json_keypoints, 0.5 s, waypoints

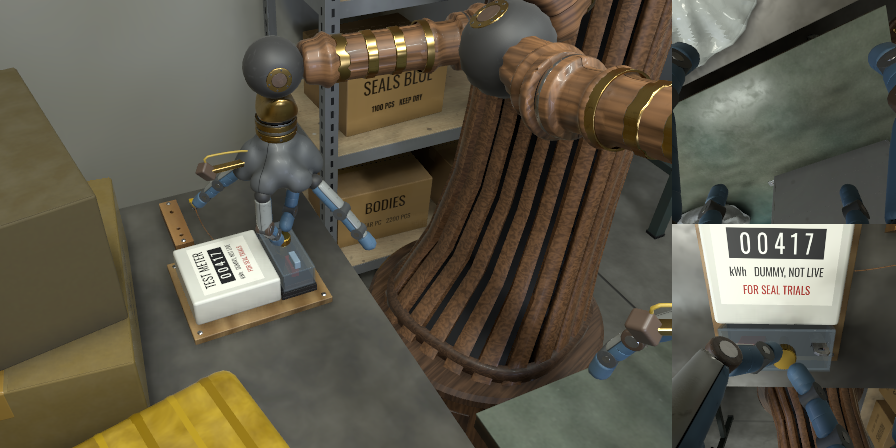R 602 -68 93, 0 0 -100, -91 -42 0, 14, tips 0 -16 179, 146 0 158, 1 18 179, -146 0 158. L 644 574 265, 0 0 -100, 0 -100 0, 195, tips 0 110 179, 110 0 179, 0 -110 179, -110 0 179. Camera 1132 573 793, -55 -54 -64, -71 71 1
{"right": {"points": [601.1, -68.1, 212.9, 616.9, -60.8, 93.0, 586.2, -75.0, 92.9], "thumb": [0.0, -15.9, 179.1], "index": [145.8, 0.0, 157.5], "middle": [1.1, 17.6, 178.6], "ring": [-145.5, 0.0, 157.8]}, "left": {"points": [644.5, 574.4, 384.8, 644.3, 466.6, 264.9, 644.4, 682.0, 264.8], "thumb": [0.0, 109.8, 178.8], "index": [109.9, 0.0, 178.8], "middle": [0.0, -109.9, 178.8], "ring": [-109.9, 0.0, 178.8]}}

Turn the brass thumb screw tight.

{"right": {"points": [600.4, -66.4, 217.4, 619.3, -69.5, 97.5, 582.6, -63.0, 97.4], "thumb": [0.0, -17.2, 179.2], "index": [146.1, 0.0, 157.3], "middle": [-2.7, 18.8, 180.5]}, "left": {"points": [645.0, 574.5, 384.6, 644.6, 466.7, 264.7, 644.7, 682.1, 264.5]}}
